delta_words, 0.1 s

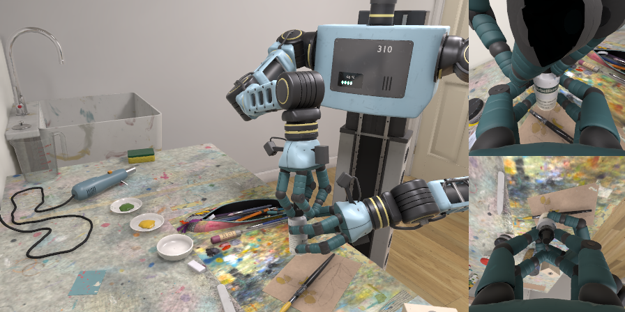R 131 338 582, 7 97 -23, 75 10 65, 17, tips 18 -17 131, 19 16 131, -19 6 127, -19 -7 127. L 124 394 584, -94 33 1, 9 23 97, 22, tips 19 19 130, 19 -20 131, -19 -22 131, -19 21 131. Camera 503, 0 37 93, 100 0 0

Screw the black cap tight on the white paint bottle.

R left 3 near 2 tipaway 1 cw 9 tipright 2 close 16t500527484i500460471m500473480r500527480 L right 0 tipaway 0 close 15t500481493i500530486m500531485r500469485
